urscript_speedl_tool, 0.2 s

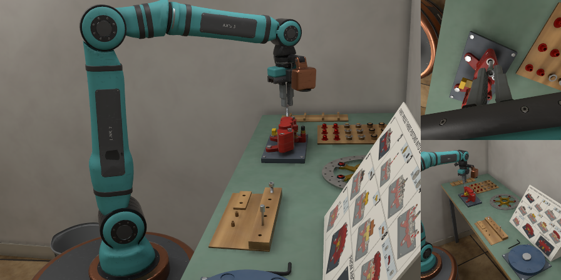R 218 371 1399, 0 100 0, 93 0 38, 12. Camera 505, -3 32 95, 100 9 0

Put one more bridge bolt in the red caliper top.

speedl(in_tool([-0.001, -0.002, 0.035, 0.00, 0.00, 0.00]), a=5)
rq_move(254)
